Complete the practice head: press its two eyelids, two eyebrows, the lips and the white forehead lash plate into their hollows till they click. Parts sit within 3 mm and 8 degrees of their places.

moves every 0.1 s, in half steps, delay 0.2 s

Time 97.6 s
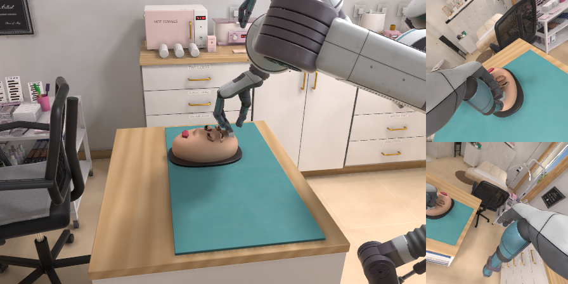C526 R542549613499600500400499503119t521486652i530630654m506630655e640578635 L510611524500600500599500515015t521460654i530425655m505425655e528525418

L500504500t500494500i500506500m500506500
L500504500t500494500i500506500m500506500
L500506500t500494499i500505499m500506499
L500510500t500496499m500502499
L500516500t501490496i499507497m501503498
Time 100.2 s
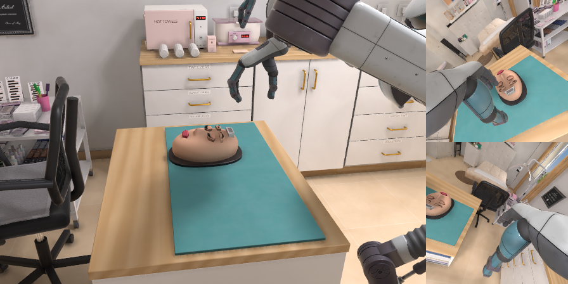C526 R542549613499600500400499503119t521486652i530630654m506630655e640578635 L526585519500600500599500512080t521492653i530392655m506392654e533514410

hold
hold
hold
L501500502
hold
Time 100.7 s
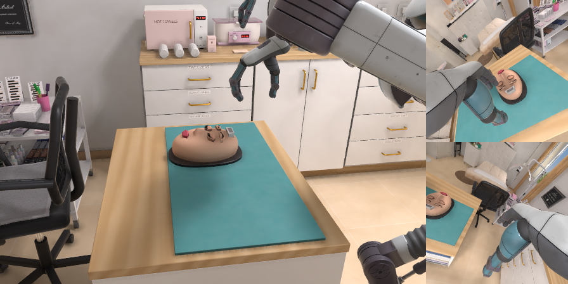C526 R542549613499600500400499503119t521486652i530630654m506630655e640578635 L526584518501600500599499512080t521492653i530392655m506392654e533514409

hold
hold
hold
hold
hold
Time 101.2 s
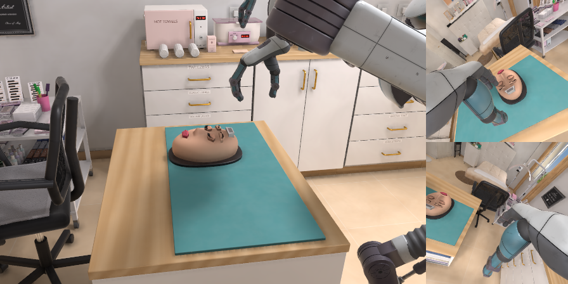C526 R542549613499600500400499503119t521486652i530630654m506630655e640578635 L526584519501600500599499512080t521492653i530392655m506392654e533514410

hold
hold
hold
hold
hold
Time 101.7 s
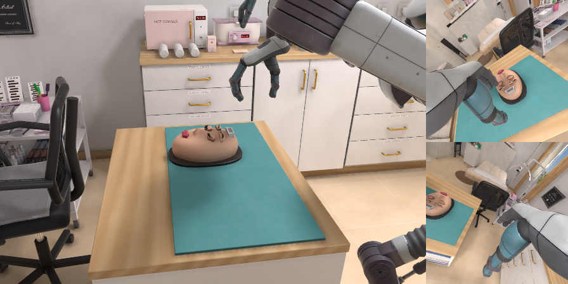C526 R542549613499600500400499503119t521486652i530630654m506630655e640578635 L526584519501600500599499512080t521492653i530392655m506392654e533514410

done
